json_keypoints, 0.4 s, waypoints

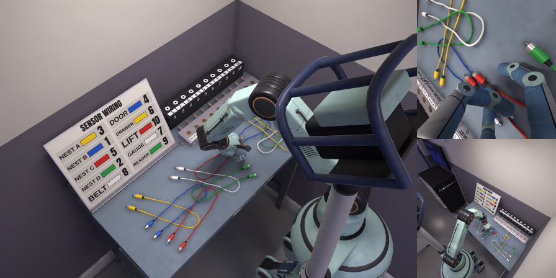R 403 -29 42, -13 -63 -76, 14 75 -65, 40, tips 0 28 102, 23 14 149, -23 19 149. Base. Camera -89 673 1240, 41 -43 -80, -72 -70 0
{"arm": {"points": [418.1, 46.7, 133.0, 398.9, -52.1, 61.1, 407.1, -6.8, 22.0], "thumb": [0.0, 28.0, 102.5], "index": [23.2, 13.9, 149.3], "middle": [-22.8, 18.6, 149.1]}, "base": [0.0, 0.0, 0.000]}

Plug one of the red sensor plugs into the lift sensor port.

{"arm": {"points": [418.2, 47.1, 132.7, 399.9, -46.3, 56.1, 406.1, -11.9, 26.3], "thumb": [0.0, 27.9, 102.0], "index": [15.2, 8.7, 147.0], "middle": [-15.4, 9.5, 146.7]}}
